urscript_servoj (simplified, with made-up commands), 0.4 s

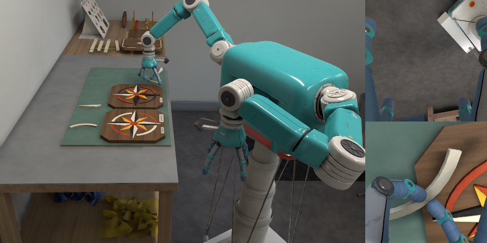R joints 36 125 -89 96 132 -48 -49, 162 -696 51, -1 6 -100, 98 17 0, 6, tips 0 -9 112, 85 0 116, 0 11 112, -89 0 115. L joints 77 57 -50 114 -82 106 -16, 405 206 199, 0 0 -100, 0 -100 0, 126, tips 0 73 123, 73 0 123, 0 -73 123, -73 0 123. Torso joints 447. Base. Camera 972 802 793, -49 -71 -50, -84 54 5
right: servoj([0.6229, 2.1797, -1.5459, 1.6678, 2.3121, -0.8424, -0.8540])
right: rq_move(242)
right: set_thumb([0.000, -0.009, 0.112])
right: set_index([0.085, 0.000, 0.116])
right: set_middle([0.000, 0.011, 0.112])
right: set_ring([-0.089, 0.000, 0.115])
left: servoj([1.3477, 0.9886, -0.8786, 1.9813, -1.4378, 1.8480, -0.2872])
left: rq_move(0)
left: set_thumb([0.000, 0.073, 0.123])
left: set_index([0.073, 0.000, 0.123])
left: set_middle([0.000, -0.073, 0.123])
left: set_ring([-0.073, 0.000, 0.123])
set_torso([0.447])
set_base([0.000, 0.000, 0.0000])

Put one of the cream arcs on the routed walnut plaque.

right: servoj([0.6368, 2.1950, -1.4906, 1.7863, 2.1856, -0.8288, -0.9705])
right: rq_move(255)
right: set_thumb([0.000, -0.006, 0.109])
right: set_index([0.085, 0.000, 0.117])
right: set_middle([0.000, 0.007, 0.109])
right: set_ring([-0.090, 0.000, 0.114])
set_base([0.000, 0.000, -0.0003])
